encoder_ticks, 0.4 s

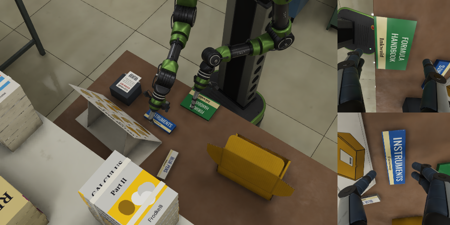R joints -31 25 62 -18 -51 -151, 605 68 74, -1 0 -100, -99 -16 1, 78, tips 0 -48 146, 12 47 147, -12 47 147. L joints -24 -20 116 -25 -63 -140, 386 136 87, 2 1 -100, 98 20 2, 126, tips 0 75 146, 12 -74 147, -12 -74 147. Torso joints 734. Base. Camera 1217 864 1730, -34 -40 -85, -73 68 -3
1691,2332,2758,1840,1465,332,78,0,-48,146,12,47,147,-12,47,147,1780,1822,3367,1759,1329,457,126,0,75,146,12,-74,147,-12,-74,147,734,0,0,2048

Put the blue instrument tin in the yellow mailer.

1691,2332,2758,1840,1465,332,78,0,-48,146,12,47,147,-12,47,147,1779,1822,3336,1752,1359,473,126,0,75,146,12,-74,147,-12,-74,147,734,0,0,2048
